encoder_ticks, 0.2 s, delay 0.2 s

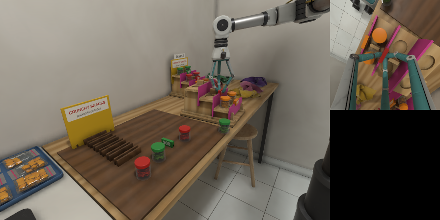R joints 78 71 -87 102 -94 85 -150, 448 -338 132, -5 2 -100, 100 3 -5, 6, tips 0 -16 199, 6 3 197, -4 3 197. Torso joints 414. Base. Camera 103 471 370, 62 -70 -36, -76 -64 -6
2940,2851,1061,3212,981,3010,345,6,0,-16,199,6,3,197,-4,3,197,414,0,0,2048

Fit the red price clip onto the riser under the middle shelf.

2932,2849,1058,3208,977,3001,343,12,0,8,189,-2,-13,191,4,-16,190,414,0,0,2048
